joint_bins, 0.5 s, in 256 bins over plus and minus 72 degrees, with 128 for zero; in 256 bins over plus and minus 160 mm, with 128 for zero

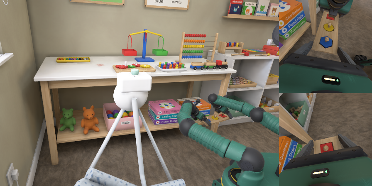R joints 6 87 86 37 48 -105 104, 694 -254 189, 14 -74 -66, -98 -19 0, 100. L joints 34 87 86 71 -46 53 124, 648 -15 187, 15 -75 -64, -98 -20 0, 100. Torso joints 29. Base. Camera -423 891 912, 88 -30 -38, -31 -95 6

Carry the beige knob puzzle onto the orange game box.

128 128 128 128 128 128 128 208 128 128 128 128 128 128 128 208 128 153 128 128
